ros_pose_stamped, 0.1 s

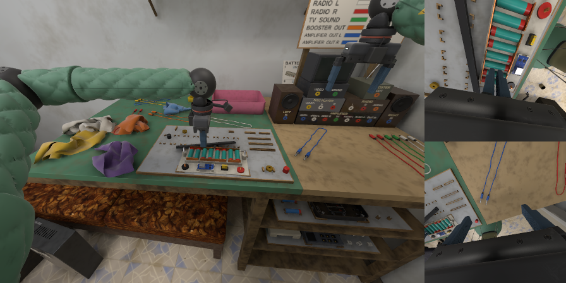R 727 -306 1087, 0 0 -100, 0 -100 0, 110. L 599 146 899, -2 0 -100, -99 -15 2, 6. Base. Camera 147 17 1232, 80 17 -57, 21 -98 0
right_pose: {position: {x: 0.7268, y: -0.3061, z: 1.0873}, orientation: {x: 1.000, y: 0.000, z: -0.001, w: 0.000}}
right_gripper: {position: 0.1100}
left_pose: {position: {x: 0.5987, y: 0.1457, z: 0.8990}, orientation: {x: 0.757, y: -0.654, z: -0.006, w: 0.008}}
left_gripper: {position: 0.0056}
base: {forward: 0.0000, left: 0.0000, turn_left: 0.000}

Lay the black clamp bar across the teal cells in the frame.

right_pose: {position: {x: 0.7270, y: -0.3062, z: 1.0872}, orientation: {x: 1.000, y: 0.000, z: -0.001, w: 0.000}}
left_pose: {position: {x: 0.6324, y: 0.1481, z: 0.9016}, orientation: {x: 0.790, y: -0.608, z: -0.048, w: 0.064}}
left_gripper: {position: 0.0300}
